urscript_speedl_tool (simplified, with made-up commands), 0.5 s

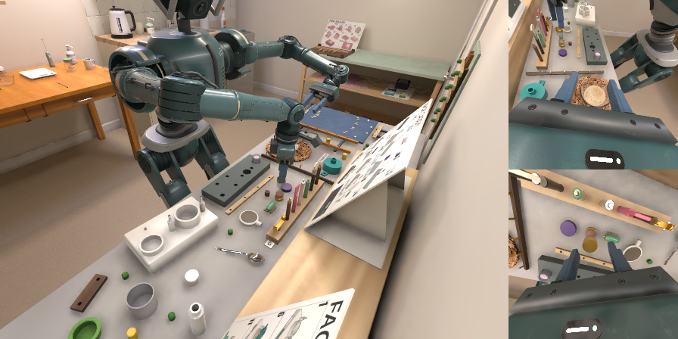R 108 490 660, -1 100 1, -9 0 -100, 52. L 238 409 1001, -66 48 -58, -65 3 76, 54. Base. Camera 605, 2 59 81, 100 -4 0

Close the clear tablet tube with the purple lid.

right: speedl(in_tool([0.003, -0.009, 0.021, 0.00, 0.00, -0.02]), a=5)
right: rq_move(157)
left: speedl(in_tool([0.000, 0.000, 0.000, 0.00, 0.00, 0.00]), a=5)
left: rq_move(130)
set_base([0.000, 0.000, 0.000])
